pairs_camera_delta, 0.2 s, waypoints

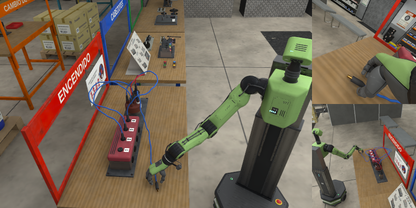R 2 420 1320, 0 86 51, -99 7 -12, 36, tips 15 20 124, 21 73 125, 4 71 126, -12 73 121. Base. Camera 1149, -3 -81 -59

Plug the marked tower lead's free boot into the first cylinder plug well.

position x=+0 y=+12 z=+6 rotation rx=-0.4 ry=+0.0 rz=-0.3 grip=-8 thumb thumb_x=+0 thumb_y=+4 thumb_z=+0 index index_x=+0 index_y=-5 index_z=+0 middle middle_x=+0 middle_y=-6 middle_z=+0 ring ring_x=+0 ring_y=-4 ring_z=+0 | base forward=+0 left=+0 turn_left=+0.0
